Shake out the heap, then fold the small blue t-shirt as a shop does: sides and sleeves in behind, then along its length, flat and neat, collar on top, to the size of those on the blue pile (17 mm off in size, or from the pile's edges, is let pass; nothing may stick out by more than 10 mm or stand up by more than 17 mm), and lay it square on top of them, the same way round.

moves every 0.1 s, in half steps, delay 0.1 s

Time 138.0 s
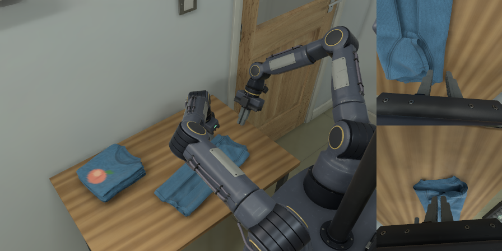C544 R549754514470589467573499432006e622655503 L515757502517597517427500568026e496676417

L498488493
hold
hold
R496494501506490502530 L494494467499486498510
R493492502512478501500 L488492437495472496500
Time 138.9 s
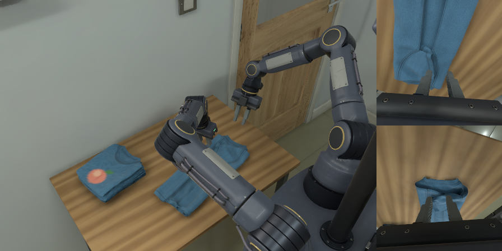C544 R547753515475592470584505446035e620654502 L511754487515597517413505550036e488666407

R492492506512474501500 L484490423492466498500
R491492504514474502500 L486490423493466496500
R491492504515474500500 L484490423491466495500
R493492504515476500500 L486492423491466495500
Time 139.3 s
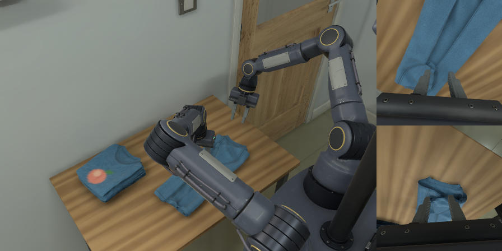C544 R546752517479594475592511463036e617654502 L508753471513598516404509526036e484656396

R492492506514474502500 L484492421493464496500
R492492506514474502500 L486492423493464496500
R487492503513474499500 L482496431493466496500
R483496502509474498500 L480502438495466496500
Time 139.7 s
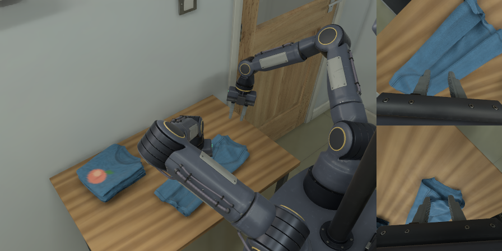C544 R544750519483597481597514483036e615653502 L505751456512598514401512500036e483647386

R483498502509472498500 L479504442495466496500
R483496502509472498500 L479504442495466496500e495484465
R484496500509474498500 L479504442495466496500e495486465
R481496501509474498500 L479506442495466496500e499486466
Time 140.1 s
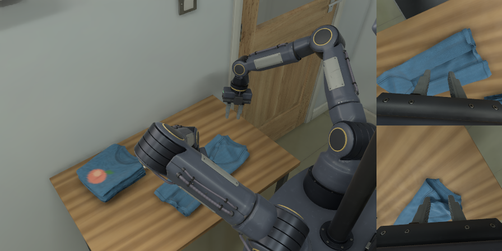C544 R540750519488598484599513503036e611653502 L500752443511599513404514474036e482642378

R481496503511472499500 L479506440495464496500e502484469
R483496502511472499500 L479504442495464496500e502484469
R483496502509472498500 L479504442494464498500e502484469
R483498502509474498500 L479506442494466498500e502488469
